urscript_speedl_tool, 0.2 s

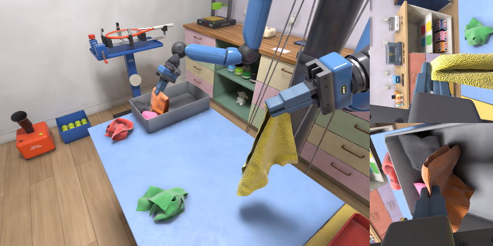R -146 485 871, -50 79 -34, 66 61 44, 3. L 167 222 329, -88 47 1, 47 88 8, 5. Base. Camera 607, -2 62 79, 100 3 0

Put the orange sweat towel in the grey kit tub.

speedl(in_tool([-0.002, 0.044, 0.009, 0.04, 0.01, -0.01]), a=5) # right
rq_move(255) # right
speedl(in_tool([0.000, 0.000, 0.000, 0.00, 0.00, 0.00]), a=5) # left
rq_move(254) # left
set_base([0.000, 0.000, 0.00])
